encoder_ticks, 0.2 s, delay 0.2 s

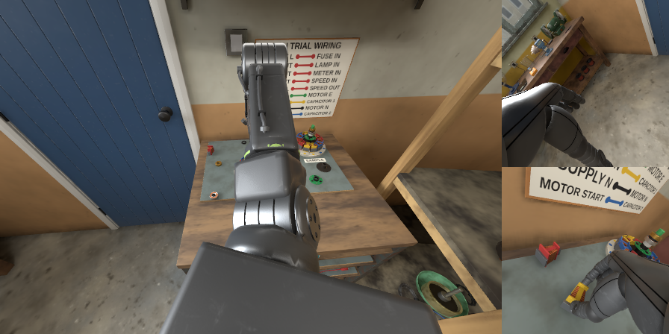R joints -29 122 -57 85 85 -22 148, 192 -768 904, 20 -15 -97, -61 -80 0, 14, tips 13 21 104, 13 58 105, 6 37 56, -8 33 50, -18 33 46. L joints -30 128 25 121 78 -44 66, 504 262 1066, 0 0 -100, -100 0 0, 81, tips 13 10 103, 18 -89 104, 3 -90 105, -11 -90 102, -24 -88 86. Torso joints 730. Base. Head -75 43. Camera 74 -82 1405, 19 -71 -68, -97 -26 0
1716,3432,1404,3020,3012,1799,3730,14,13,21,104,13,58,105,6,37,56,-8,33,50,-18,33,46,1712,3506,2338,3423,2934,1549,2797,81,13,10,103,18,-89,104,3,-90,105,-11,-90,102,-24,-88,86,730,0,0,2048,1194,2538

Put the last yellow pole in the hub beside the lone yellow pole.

1903,3542,1263,3216,2732,1825,3884,0,14,30,102,14,50,103,6,37,53,-8,34,48,-18,34,43,1713,3504,2337,3425,2932,1549,2798,81,13,10,103,18,-89,104,3,-90,105,-11,-90,102,-24,-88,86,730,0,0,2048,1195,2538
